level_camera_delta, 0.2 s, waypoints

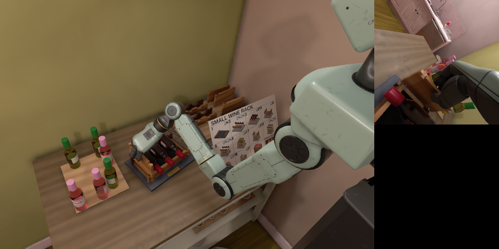R -152 864 686, -30 94 18, -69 -9 -71, 6, tips 20 46 147, 30 71 149, 8 71 149, -13 52 67. Base. Camera 1012, 4 70 72, 100 -6 0

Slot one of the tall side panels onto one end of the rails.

R500502500500500500494t501519492i499490497m499490496r500500500 B500500500
